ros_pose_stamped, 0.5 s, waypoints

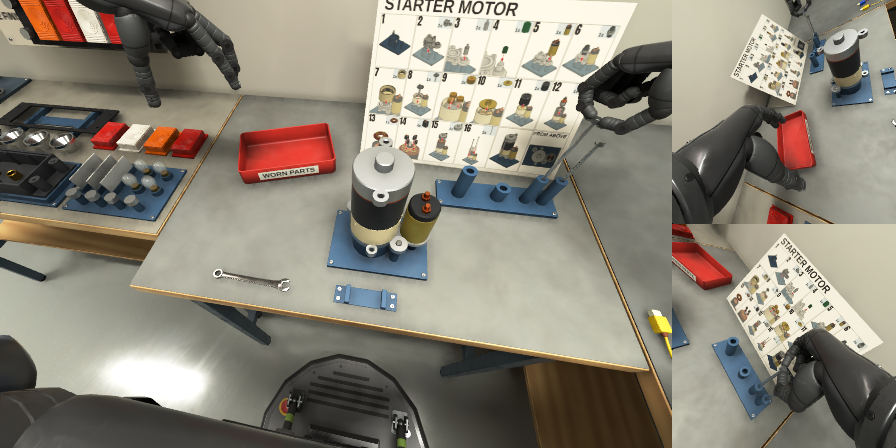R 537 -293 1006, -3 13 -99, 84 54 5, 1, tips 17 34 107, 19 56 109, 6 44 69, -10 41 62, -22 40 56. L 458 276 1065, 0 -1 -100, -57 82 -1, 94, tips 15 8 124, 24 -101 125, 6 -102 125, -10 -41 66, -21 -39 59. Base. Camera 139 14 1266, 53 12 -84, 17 -98 -3
right_pose: {position: {x: 0.5373, y: -0.2931, z: 1.0064}, orientation: {x: -0.476, y: -0.877, z: -0.050, w: 0.045}}
right_gripper: {position: 0.0010}
right_thumb: {thumb_x: 0.0175, thumb_y: 0.0339, thumb_z: 0.1066}
right_index: {index_x: 0.0187, index_y: 0.0561, index_z: 0.1086}
right_middle: {middle_x: 0.0063, middle_y: 0.0436, middle_z: 0.0690}
right_ring: {ring_x: -0.0100, ring_y: 0.0406, ring_z: 0.0617}
right_little: {little_x: -0.0218, little_y: 0.0402, little_z: 0.0557}
left_pose: {position: {x: 0.4578, y: 0.2764, z: 1.0646}, orientation: {x: -0.298, y: 0.954, z: -0.004, w: 0.001}}
left_gripper: {position: 0.0943}
left_thumb: {thumb_x: 0.0149, thumb_y: 0.0078, thumb_z: 0.1242}
left_index: {index_x: 0.0240, index_y: -0.1014, index_z: 0.1254}
left_middle: {middle_x: 0.0061, middle_y: -0.1016, middle_z: 0.1251}
left_ring: {ring_x: -0.0096, ring_y: -0.0407, ring_z: 0.0661}
left_little: {little_x: -0.0209, little_y: -0.0395, little_z: 0.0594}
base: {forward: 0.0000, left: 0.0000, turn_left: 0.000}

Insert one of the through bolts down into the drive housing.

right_pose: {position: {x: 0.5181, y: -0.2352, z: 1.0729}, orientation: {x: -0.404, y: -0.912, z: -0.047, w: 0.050}}
right_gripper: {position: 0.0000}
right_thumb: {thumb_x: 0.0182, thumb_y: 0.0386, thumb_z: 0.1043}
right_index: {index_x: 0.0195, index_y: 0.0514, index_z: 0.1063}
right_middle: {middle_x: 0.0063, middle_y: 0.0436, middle_z: 0.0689}
right_ring: {ring_x: -0.0102, ring_y: 0.0400, ring_z: 0.0623}
right_little: {little_x: -0.0214, little_y: 0.0397, little_z: 0.0560}
left_pose: {position: {x: 0.4578, y: 0.2764, z: 1.0645}, orientation: {x: -0.298, y: 0.954, z: -0.004, w: 0.001}}
left_thumb: {thumb_x: 0.0149, thumb_y: 0.0077, thumb_z: 0.1243}
left_index: {index_x: 0.0239, index_y: -0.1009, index_z: 0.1253}
left_middle: {middle_x: 0.0061, middle_y: -0.1018, middle_z: 0.1251}
left_ring: {ring_x: -0.0096, ring_y: -0.0408, ring_z: 0.0662}
left_little: {little_x: -0.0207, little_y: -0.0395, little_z: 0.0594}
base: {forward: 0.0001, left: 0.0000, turn_left: 0.000}
